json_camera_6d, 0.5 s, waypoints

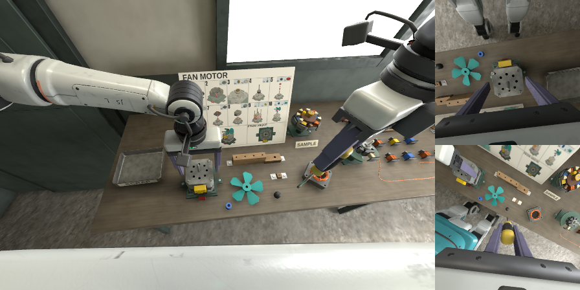R 224 28 314, 0 59 81, 90 -35 25, 28. L -58 75 492, 0 59 81, -100 8 -6, 100. Base. Head -1 54. Camera 1354, 0 -59 -81
{"right": {"position": [0.224, 0.028, 0.314], "rotation": [-0.433, -0.728, 0.532, 0.902, -0.351, 0.253], "gripper": 0.028}, "left": {"position": [-0.058, 0.075, 0.492], "rotation": [0.095, 0.804, -0.587, -0.995, 0.076, -0.057], "gripper": 0.100}, "base": [0.000, 0.000, 0.000], "head": [-0.017, 0.942]}

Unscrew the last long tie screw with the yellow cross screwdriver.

{"right": {"position": [0.224, 0.028, 0.313], "rotation": [-0.433, -0.728, 0.532, 0.902, -0.351, 0.253], "gripper": 0.000}, "left": {"position": [-0.059, 0.095, 0.519], "rotation": [0.095, 0.806, -0.584, -0.995, 0.078, -0.055], "gripper": 0.100}, "base": [0.000, 0.000, 0.000], "head": [-0.017, 0.941]}
